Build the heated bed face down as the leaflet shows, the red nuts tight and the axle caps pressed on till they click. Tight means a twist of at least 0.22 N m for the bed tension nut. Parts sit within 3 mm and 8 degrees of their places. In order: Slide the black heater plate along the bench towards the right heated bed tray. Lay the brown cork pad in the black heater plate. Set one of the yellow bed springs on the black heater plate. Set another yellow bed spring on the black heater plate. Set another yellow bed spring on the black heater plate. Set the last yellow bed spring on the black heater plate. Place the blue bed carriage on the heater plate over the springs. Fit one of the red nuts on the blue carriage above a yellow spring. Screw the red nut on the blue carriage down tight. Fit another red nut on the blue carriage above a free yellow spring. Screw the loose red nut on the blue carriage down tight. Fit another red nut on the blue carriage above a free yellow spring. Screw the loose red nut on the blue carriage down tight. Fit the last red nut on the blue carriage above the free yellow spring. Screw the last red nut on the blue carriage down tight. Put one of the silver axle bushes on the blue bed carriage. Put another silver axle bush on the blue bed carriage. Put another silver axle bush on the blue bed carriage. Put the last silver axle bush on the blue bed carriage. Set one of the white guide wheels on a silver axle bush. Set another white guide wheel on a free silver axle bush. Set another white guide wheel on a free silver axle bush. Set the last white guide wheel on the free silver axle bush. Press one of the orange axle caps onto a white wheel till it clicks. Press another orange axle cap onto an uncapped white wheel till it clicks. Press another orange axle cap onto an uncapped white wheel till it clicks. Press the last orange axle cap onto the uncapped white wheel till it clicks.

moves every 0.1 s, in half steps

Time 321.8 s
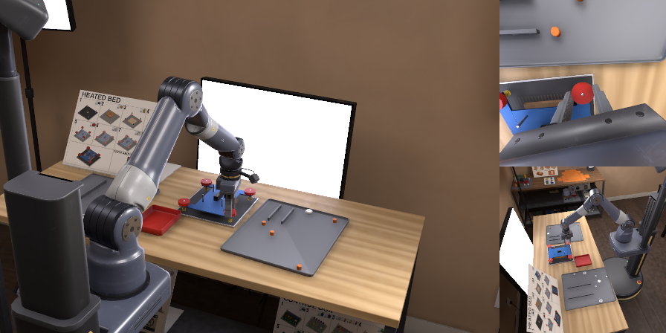C525 R494737667500600500470500404039e460622615

R500498498500602500500
R500498498500604500500
R500498498500604500500
R500498498500604500500
R500498498500604500500
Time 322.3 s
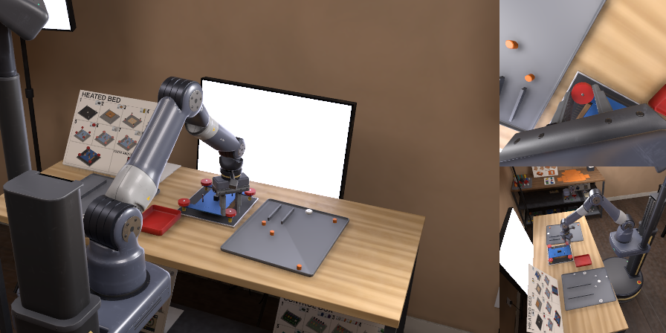C525 R494737668500600500408500461039e460622615

R500498498500606500500
R500498498500598500500
R500496498500562500500
hold
hold
